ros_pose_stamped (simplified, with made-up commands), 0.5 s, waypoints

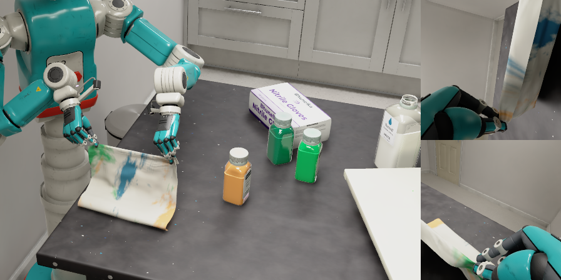R 357 -30 124, 39 48 -79, 78 -63 0, 0, tips 10 25 83, 13 33 83, 4 29 45, -7 27 40, -14 27 36. L 480 95 123, 36 23 -90, -55 84 0, 0, tips 9 -28 83, 12 -36 84, 4 -30 45, -6 -27 40, -14 -27 36. Camera 1472 -399 888, -72 43 -54, 49 87 3
right_pose: {position: {x: 0.3570, y: -0.0303, z: 0.1237}, orientation: {x: -0.853, y: -0.407, z: -0.296, w: 0.140}}
right_gripper: {position: 0.0000}
right_thumb: {thumb_x: 0.0099, thumb_y: 0.0247, thumb_z: 0.0826}
right_index: {index_x: 0.0129, index_y: 0.0328, index_z: 0.0827}
right_middle: {middle_x: 0.0040, middle_y: 0.0286, middle_z: 0.0453}
right_ring: {ring_x: -0.0070, ring_y: 0.0272, ring_z: 0.0396}
right_little: {little_x: -0.0142, little_y: 0.0266, little_z: 0.0361}
left_pose: {position: {x: 0.4803, y: 0.0954, z: 0.1228}, orientation: {x: -0.278, y: 0.935, z: 0.063, w: 0.209}}
left_gripper: {position: 0.0000}
left_thumb: {thumb_x: 0.0091, thumb_y: -0.0280, thumb_z: 0.0830}
left_index: {index_x: 0.0120, index_y: -0.0360, index_z: 0.0835}
left_middle: {middle_x: 0.0042, middle_y: -0.0295, middle_z: 0.0449}
left_ring: {ring_x: -0.0063, ring_y: -0.0272, ring_z: 0.0399}
left_little: {little_x: -0.0143, little_y: -0.0268, little_z: 0.0361}

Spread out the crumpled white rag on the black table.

right_pose: {position: {x: 0.3131, y: 0.0164, z: 0.0643}, orientation: {x: -0.853, y: -0.407, z: -0.295, w: 0.140}}
right_thumb: {thumb_x: 0.0109, thumb_y: 0.0329, thumb_z: 0.0799}
right_index: {index_x: 0.0122, index_y: 0.0247, index_z: 0.0794}
right_middle: {middle_x: 0.0040, middle_y: 0.0286, middle_z: 0.0454}
right_ring: {ring_x: -0.0071, ring_y: 0.0274, ring_z: 0.0394}
right_little: {little_x: -0.0139, little_y: 0.0261, little_z: 0.0365}
left_pose: {position: {x: 0.4374, y: 0.1433, z: 0.0631}, orientation: {x: -0.278, y: 0.936, z: 0.064, w: 0.208}}
left_thumb: {thumb_x: 0.0107, thumb_y: -0.0388, thumb_z: 0.0799}
left_index: {index_x: 0.0126, index_y: -0.0262, index_z: 0.0804}
left_middle: {middle_x: 0.0042, middle_y: -0.0293, middle_z: 0.0452}
left_ring: {ring_x: -0.0063, ring_y: -0.0273, ring_z: 0.0399}
left_little: {little_x: -0.0142, little_y: -0.0268, little_z: 0.0361}
